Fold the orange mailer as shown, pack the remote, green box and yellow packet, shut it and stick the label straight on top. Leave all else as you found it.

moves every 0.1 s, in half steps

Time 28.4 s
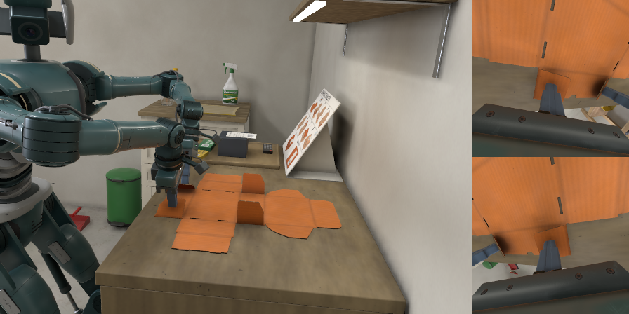C516 R466605499502595530493530405000e428542416 L468607537498595470493470405000e444543624

R502520516486500500500 L498520484514500498500
R501514510 L499516490
R498510504
R498506502
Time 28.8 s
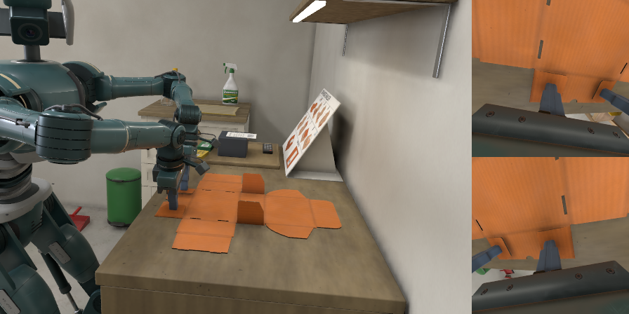C516 R467607501503597526493526404000e431542421 L468609535499597474493474404000e447543620

hold
hold
R501484492496500502500 L504472520510500499500
R502466482490498503500 L507446541520498500500
R497456472486498502500 L512444565524498499500
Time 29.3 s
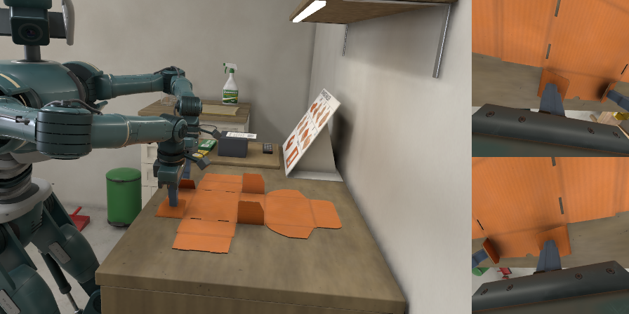C516 R467602499502598521493521403000e431540421 L469602541499599483493483402000e447539620

R490460469484500500500 L519466574524500499500
R486466467484500500500 L548488551522500497500
R482470468484500500500 L574502510518500498540
R481472472483500496500 L575514465514500500540
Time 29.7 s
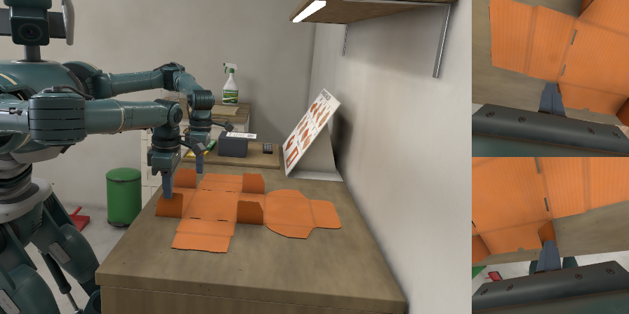C516 R463595492502600510493510401000e429535419 L480600548500600497493497400004e447535618

R482474482485500492525 L557518437510500499540e538498409
R483476494488500487500 L537520419506500499540
R484480500492500485500 L524518409502500498540
R484480502492500485500 L515522404500500498540
